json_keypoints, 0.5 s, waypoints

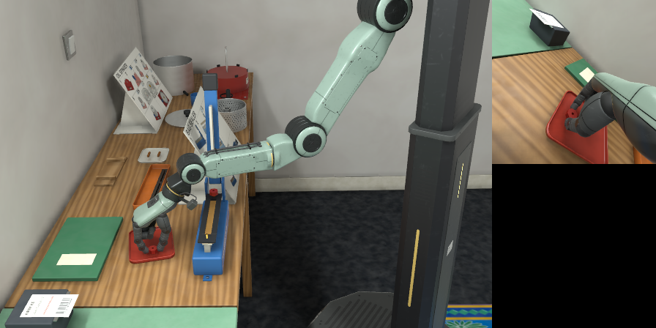R 499 569 24, 2 3 -100, 66 75 4, 9, tips 19 36 148, 21 75 149, 8 52 88, -13 49 79. Base. Camera -492 1414 941, 54 -71 -46, -81 -59 -4
{"arm": {"points": [496.7, 564.7, 143.6, 489.8, 557.8, 23.2, 508.9, 579.7, 24.3], "thumb": [19.3, 35.5, 148.4], "index": [20.9, 75.3, 149.4], "middle": [8.4, 52.3, 88.1], "ring": [-13.4, 48.8, 78.6]}, "base": [0.0, 0.0, 0.000]}

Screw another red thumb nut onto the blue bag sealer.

{"arm": {"points": [495.8, 564.4, 160.5, 492.1, 561.0, 40.2, 505.3, 576.0, 41.0], "thumb": [21.3, 53.5, 143.0], "index": [23.8, 59.5, 144.1], "middle": [8.4, 52.3, 80.3], "ring": [-13.4, 49.4, 71.8]}}
